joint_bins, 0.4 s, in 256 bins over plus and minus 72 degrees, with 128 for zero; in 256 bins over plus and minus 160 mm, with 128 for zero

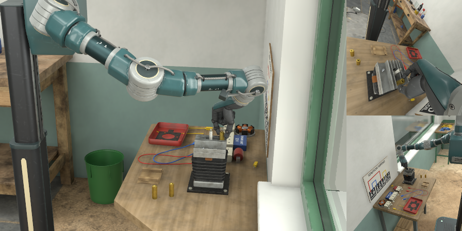R joints 59 23 -53 49 88 -102 -111, 576 -138 184, 0 1 -100, -65 76 1, 9, tips 15 30 124, 16 65 125, 6 44 74, -10 40 66, -22 40 59. Torso joints 876. Base. Camera 475 -1678 829, -3 93 -36, 100 4 0

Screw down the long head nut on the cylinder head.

127 129 129 129 128 129 130 10 128 131 128 128 126 128 128 128 128 128 128 128 129 127 129 128 128 128 128
